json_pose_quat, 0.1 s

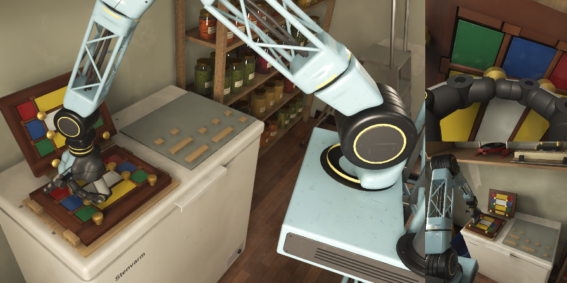R 720 125 904, 9 0 -100, 100 -2 9, 0, tips 0 -12 154, 30 113 167, 0 7 156, -30 111 168. Base. Camera 141 690 1649, 28 -76 -58, -93 -37 4
{"arm": {"position": [0.720, 0.125, 0.904], "rotation": [0.033, 0.713, 0.700, 0.034], "gripper": 0.000, "thumb": [0.000, -0.012, 0.154], "index": [0.030, 0.113, 0.167], "middle": [0.000, 0.007, 0.156], "ring": [-0.030, 0.111, 0.168]}, "base": [0.000, 0.000, 0.000]}

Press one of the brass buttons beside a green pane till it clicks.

{"arm": {"position": [0.721, 0.125, 0.891], "rotation": [0.031, 0.713, 0.700, 0.032], "thumb": [0.000, -0.008, 0.155], "index": [0.030, 0.109, 0.169], "middle": [0.000, -0.001, 0.155], "ring": [-0.030, 0.110, 0.169]}}
